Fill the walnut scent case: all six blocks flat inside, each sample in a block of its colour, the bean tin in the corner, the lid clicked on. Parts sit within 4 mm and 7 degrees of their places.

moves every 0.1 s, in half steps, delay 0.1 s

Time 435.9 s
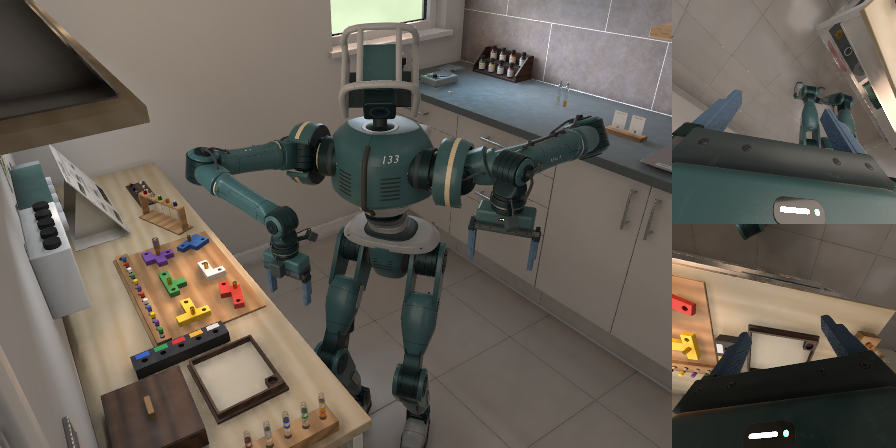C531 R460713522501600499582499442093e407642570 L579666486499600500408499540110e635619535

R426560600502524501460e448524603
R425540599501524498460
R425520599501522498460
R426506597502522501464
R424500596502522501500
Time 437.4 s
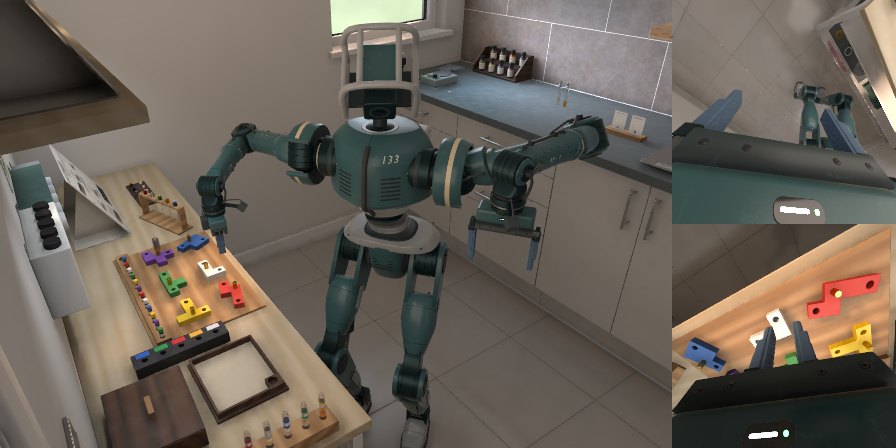C531 R401725599500600499533499406025e419663672 L579666486499600500408499540110e635619535

R420500598502524501500e549504535
R422498599502524501500e539500526
R420498598502522501500e527504515
R420500598502522501500e516504509
R420500598502522501500e503496503
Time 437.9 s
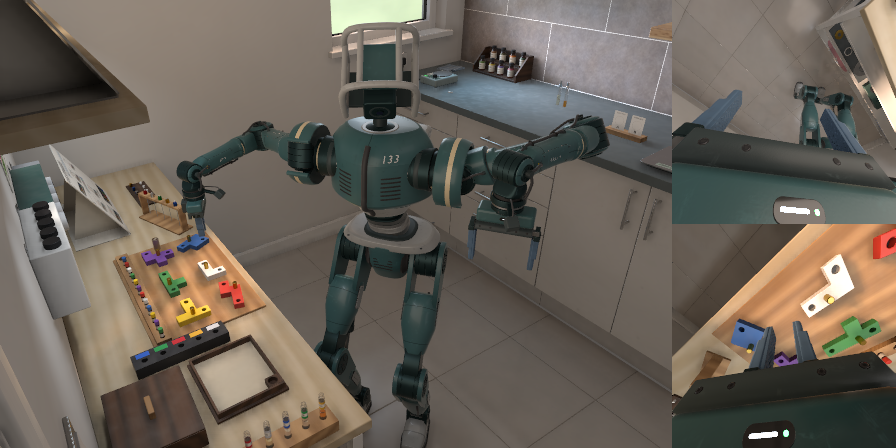C531 R378725628500600500510500401025e431665681 L579666486499600500408499540110e635619535

R423500598502522501500e494496498
R429498584502520501500e490500494
R442498569502516501500e482500490
R462498544502510501500
R479498521500506503500
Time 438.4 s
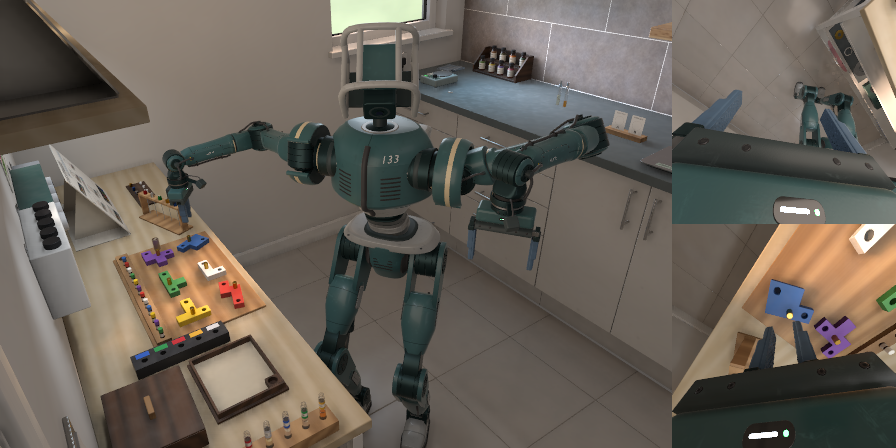C531 R362725650501600500494500400025e430665681 L579666486499600500408499540110e635619535

R489498506
hold
hold
hold
R501514496
R504528490
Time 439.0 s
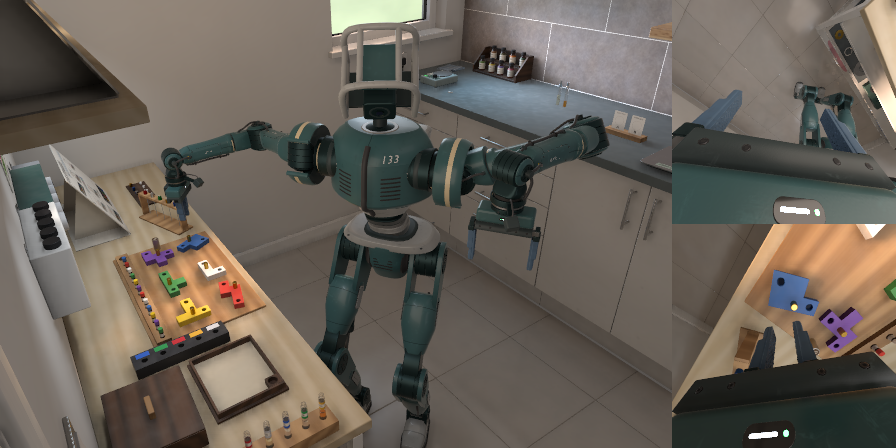C531 R359725653500600500491500400025e430665680 L579666486499600500408499540110e635619535

R506538481
R508540475498500499500
R507530480e498514496
R505516488
R502506494
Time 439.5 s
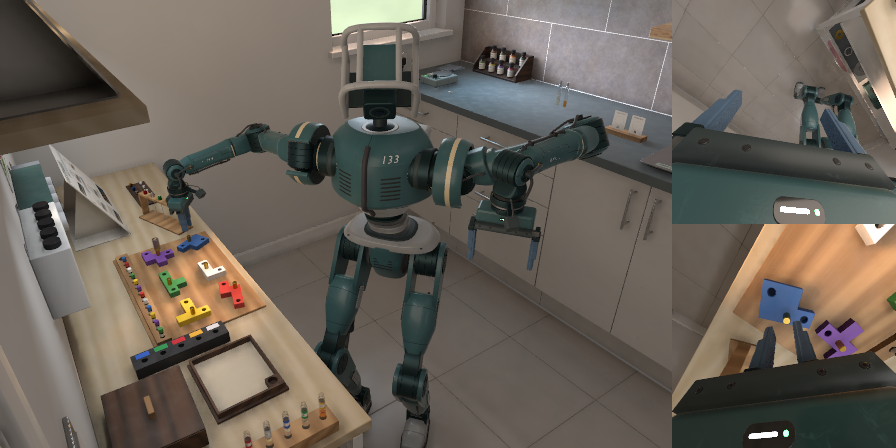C531 R360733649500600500491500400025e429667679 L579666486499600500408499540110e635619535

hold
hold
hold
R500504500
R500508500
R500520500
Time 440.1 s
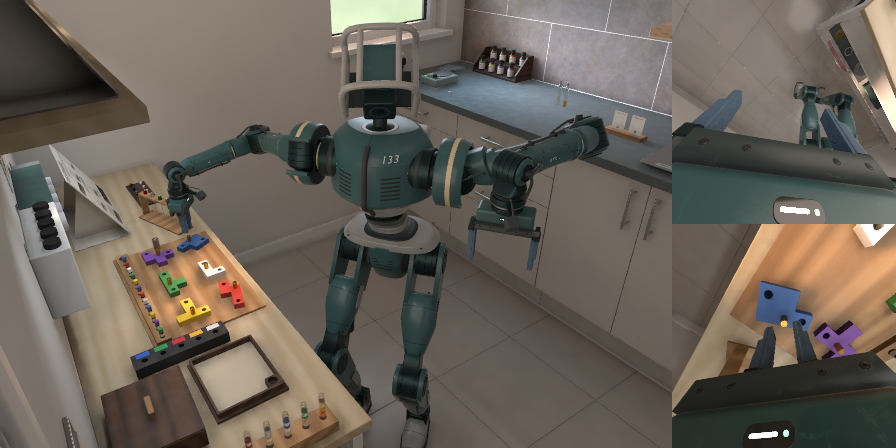C531 R361735647500600500491500400025e428668679 L579666486499600500408499540110e635619535

R500530500
R500536500
R500534500
R500524500
R500512500e501510498
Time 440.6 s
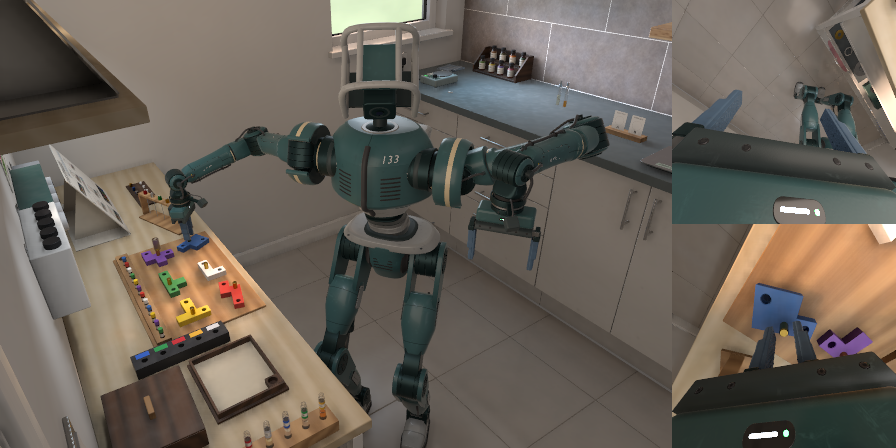C531 R361742647500600500491500400025e427669678 L579666486499600500408499540110e635619535

R500506500
hold
hold
R500498500499500502475
hold
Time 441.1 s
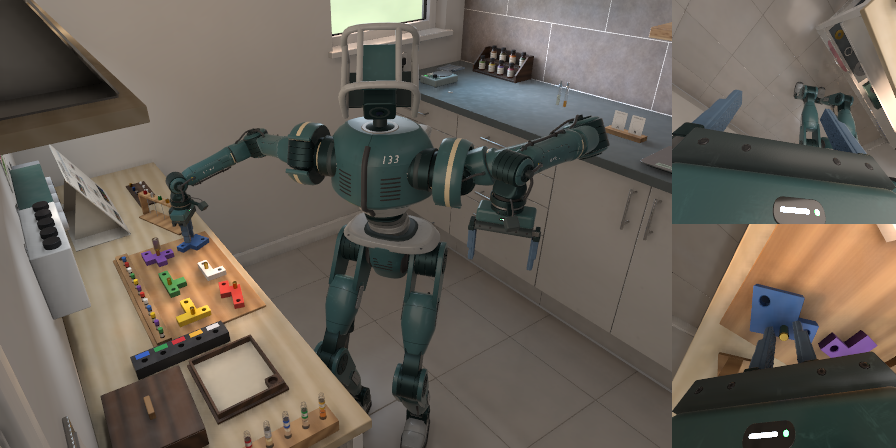C531 R361744647500600500491500400025e427670678 L579666486499600500408499540110e635619535

hold
hold
hold
hold
R500494500
R500484500
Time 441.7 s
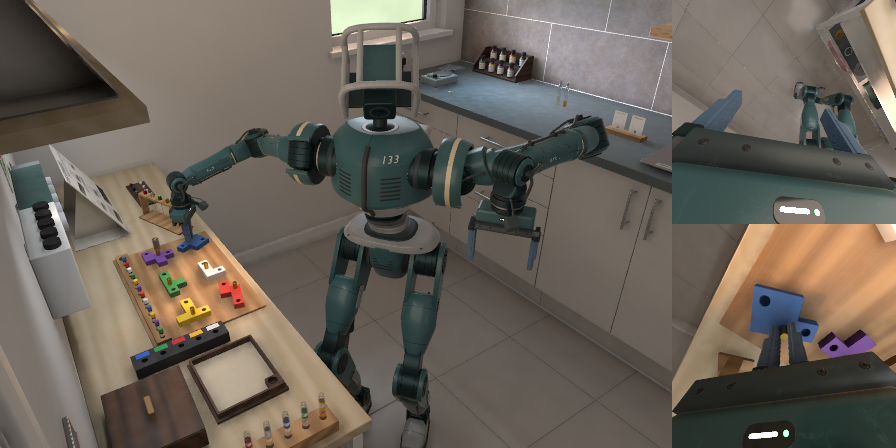C531 R361744647500600499491499400011e428670678 L579666486499600500408499540110e635619535

R500462500
R501444496
R507436477501496498500e502484504
R514442454501490498500e496492499
R523462422500484500500e484492491
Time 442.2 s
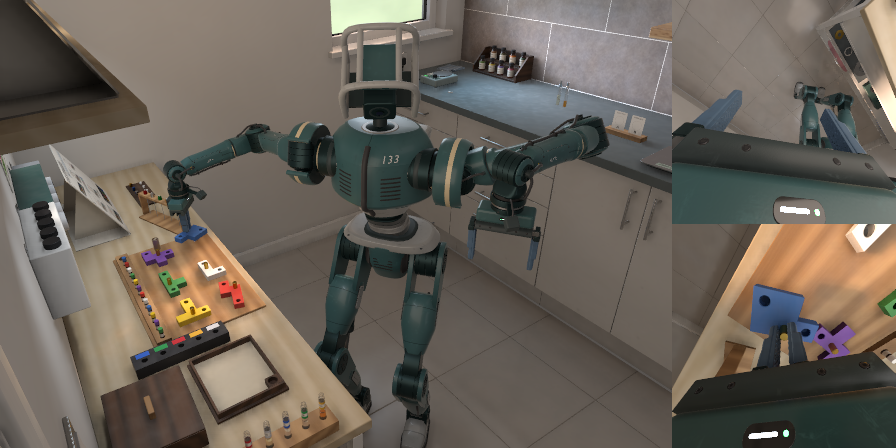C531 R362731644500600499493499400011e429667679 L579666486499600500408499540110e635619535

R531482394500478500500e473494482
R536494380500476500500e461498472
R537498376498474499500e452494464
R538500377498474499500e446490456
R538500377498474499500e441484446
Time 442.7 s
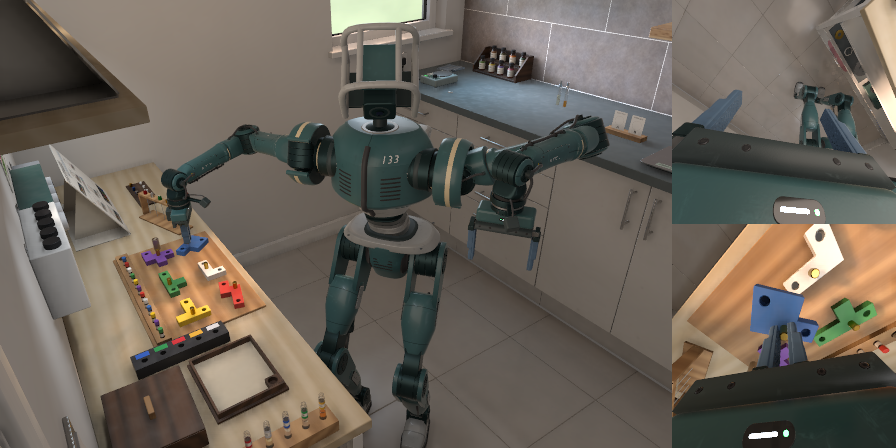C531 R369728618499600500512500401011e420665674 L579666486499600500408499540110e635619535

R535500377500476500500e437482435
R537500376500474500500e437480426
R537500376498474499500
R535500377498474499500
R537498378498476499500
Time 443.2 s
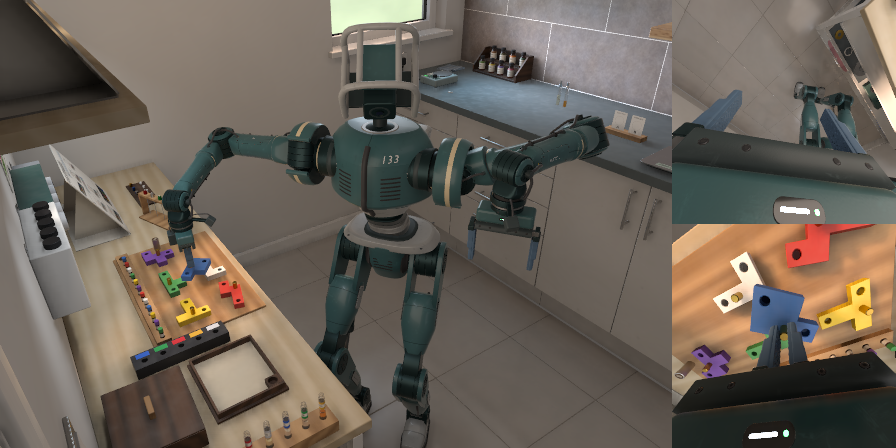C531 R380728581500600500537500407011e404659655 L579666486499600500408499540110e635619535

R537500378500476500500
R535500377499474502500
R535500377498474499500
R535498377498474499500e489474376
R535498377499474502500e501476368
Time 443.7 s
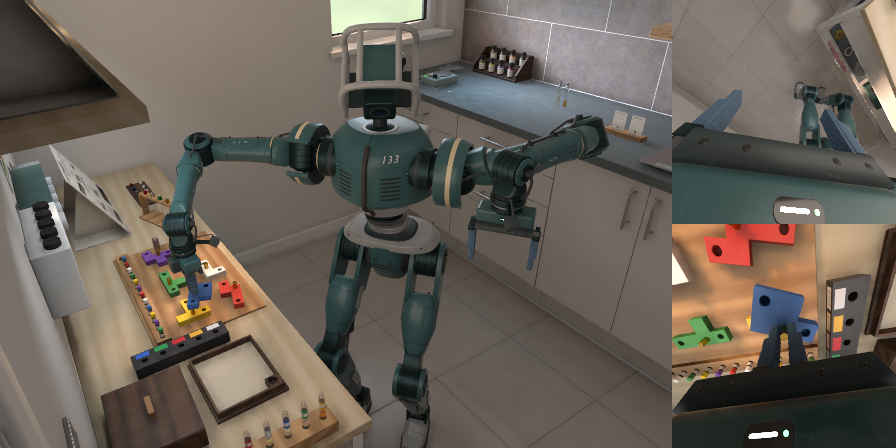C531 R390728548501600500558500419011e393651623 L579666486499600500408499540110e635619535

R535498374499474502500
R534498376500476500500
R535498377500476500500
R535500377497474500500
R534502384497476500500
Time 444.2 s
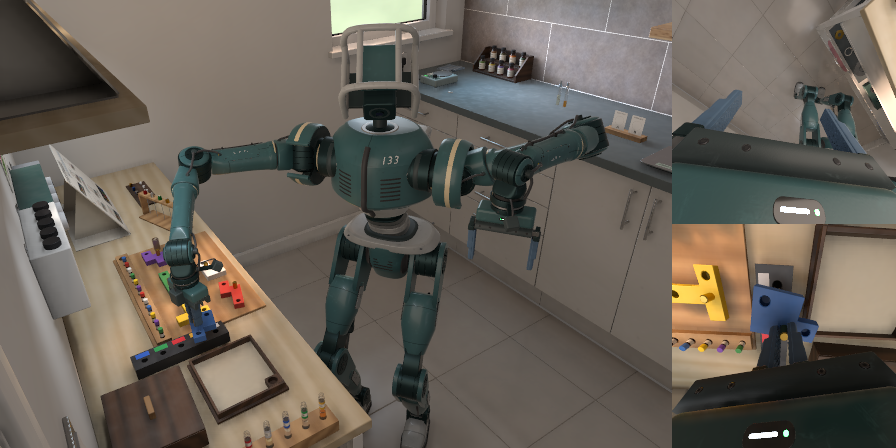C531 R399728518500600501574500433011e397649589 L579666486499600500408499540110e635619535

R530506396499478502500
R522520423500484500500
R512532455500490500500
R503532481
R497522495
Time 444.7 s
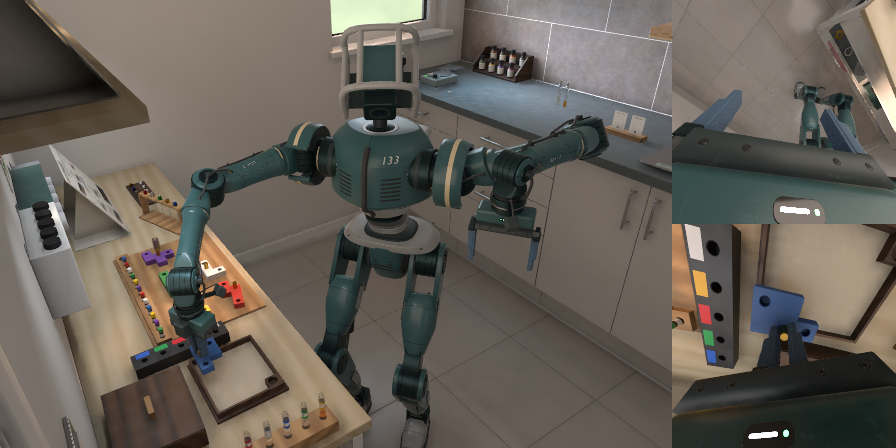C531 R407733493501600500585500447011e409655566 L579666486499600500408499540110e635619535

R497512500
hold
hold
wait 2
R503500500
R506500500499500502500
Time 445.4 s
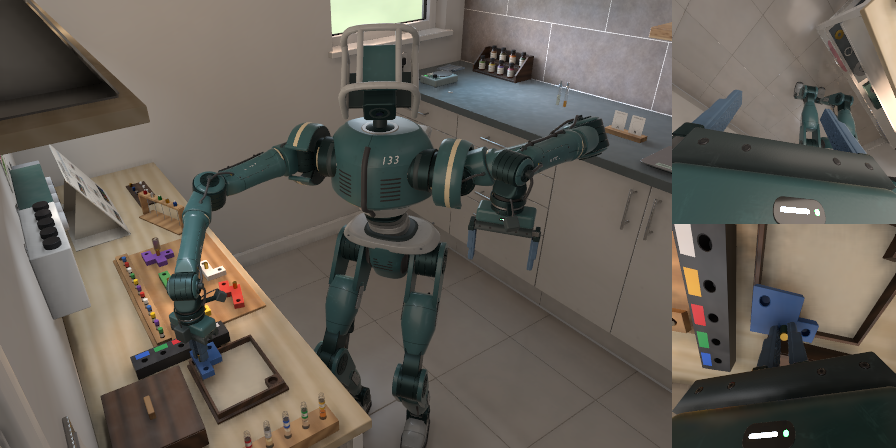C531 R406735493501600500585500447011e410657565 L579666486499600500408499540110e635619535

R506504500
R503506500
hold
R500502500
hold
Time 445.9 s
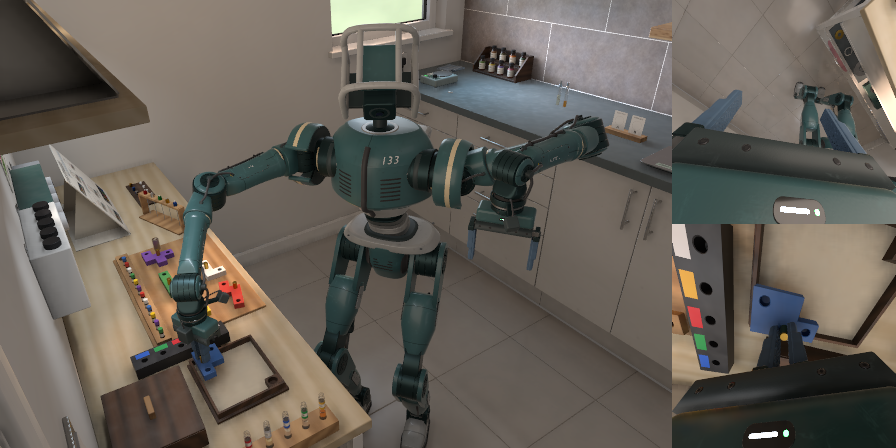C531 R407736493500600499585500447011e410657565 L579666486499600500408499540110e635619535

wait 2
R500502500
R500504500
R501506498
R501506498
R500508500
R499508502
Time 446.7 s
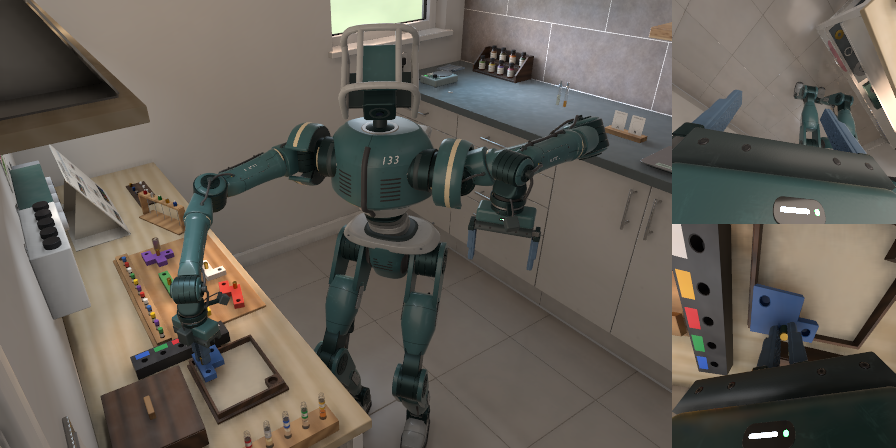C531 R407737493500600500585500447011e410658565 L579666486499600500408499540110e635619535

R500508500
R500506500
R500508500
R497510500
R497510500
